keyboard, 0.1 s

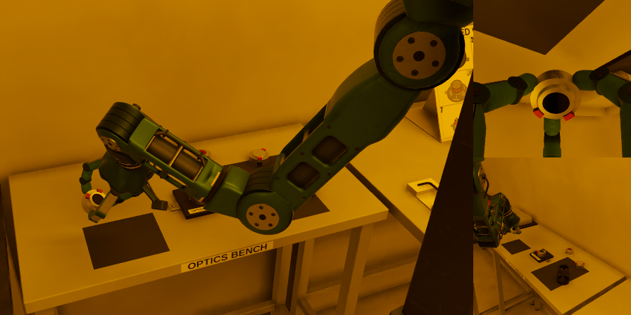R -243 659 849, -56 81 19, -76 -40 -52, 43, tips 0 -25 152, 27 16 152, -28 16 152. Camera 1601, 2 54 84, 100 -4 0

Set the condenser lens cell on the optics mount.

> d4 r1 w7 k4 e7 j6 x15
